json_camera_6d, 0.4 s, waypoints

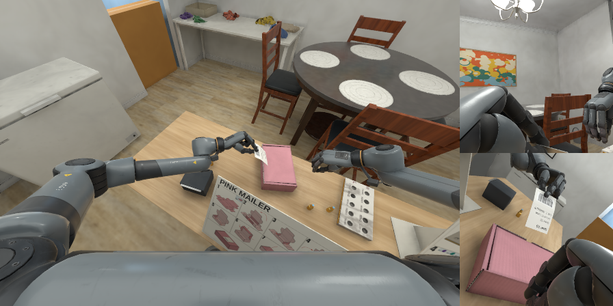R 377 72 664, -16 50 85, -87 -49 13, 0, tips 16 42 123, 24 52 125, 6 51 124, -13 52 121. L 104 -15 649, 81 47 36, -54 83 12, 0, tips 16 -39 123, 24 -49 124, 6 -45 64, -14 -43 57. Base. Head 0 54. Camera 721, 0 -58 -81
{"right": {"position": [0.377, 0.072, 0.664], "rotation": [-0.475, 0.715, -0.513, -0.865, -0.486, 0.125], "gripper": 0.000, "thumb": [0.016, 0.042, 0.123], "index": [0.024, 0.052, 0.125], "middle": [0.006, 0.051, 0.124], "ring": [-0.013, 0.052, 0.121]}, "left": {"position": [0.104, -0.015, 0.649], "rotation": [0.245, 0.290, -0.925, -0.538, 0.835, 0.119], "gripper": 0.000, "thumb": [0.016, -0.039, 0.123], "index": [0.024, -0.049, 0.124], "middle": [0.006, -0.045, 0.064], "ring": [-0.014, -0.043, 0.057]}, "base": [0.000, 0.000, 0.000], "head": [0.000, 0.950]}

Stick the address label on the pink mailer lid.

{"right": {"position": [0.368, 0.070, 0.670], "rotation": [-0.475, 0.715, -0.514, -0.865, -0.486, 0.124], "gripper": 0.000, "thumb": [0.017, 0.045, 0.122], "index": [0.024, 0.050, 0.124], "middle": [0.006, 0.050, 0.124], "ring": [-0.013, 0.052, 0.121]}, "left": {"position": [0.203, -0.002, 0.662], "rotation": [0.177, 0.253, -0.951, -0.613, 0.784, 0.095], "gripper": 0.000, "thumb": [0.019, -0.049, 0.120], "index": [0.023, -0.038, 0.119], "middle": [0.006, -0.045, 0.063], "ring": [-0.014, -0.043, 0.057]}, "base": [0.000, 0.000, 0.000], "head": [-0.001, 0.949]}
